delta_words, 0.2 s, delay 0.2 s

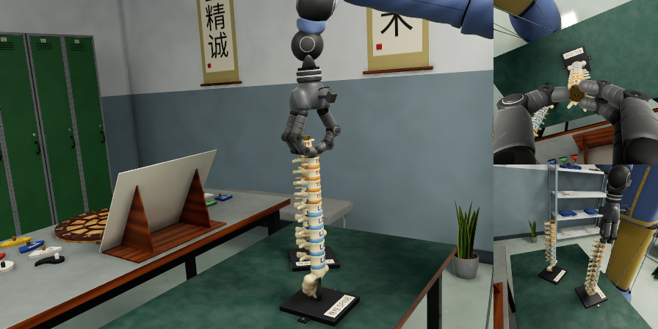R 152 188 1108, 1 100 0, -87 1 -50, 13, tips 0 -21 158, 15 14 159, -15 16 160. Base. Camera 596, -1 18 98, 100 7 0

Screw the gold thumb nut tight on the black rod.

R right 1 cw 21 close 13t500508497i500494497m500493497 B500500500
